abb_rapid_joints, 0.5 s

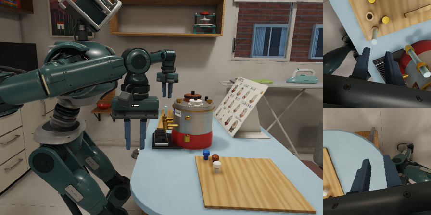R joints 112 104 -99 122 -89 104 -75, 279 -464 191, -1 -1 -100, -100 -6 1, 24. L joints 89 57 -80 118 94 -98 -67, 394 224 186, 0 -1 -100, 78 -62 0, 26. Torso joints 338. Base. Camera 325 -1038 428, 3 97 -24, 100 -3 2
T_ROB_R: MoveAbsJ [112.1,104.4,-98.9,122.2,-88.5,104.1,-75.2], vmax, fine, tool0;
T_ROB_R: g_MoveTo 23.7;
T_ROB_L: MoveAbsJ [88.6,56.8,-80.3,118.4,93.8,-97.6,-66.8], vmax, fine, tool0;
T_ROB_L: g_MoveTo 25.8;
Set_torso [337.6];
Set_base [0.0,0.0,0.0];

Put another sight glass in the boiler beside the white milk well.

T_ROB_L: MoveAbsJ [86.7,58.1,-81.2,119.6,91.4,-95.8,-66.7], vmax, fine, tool0;
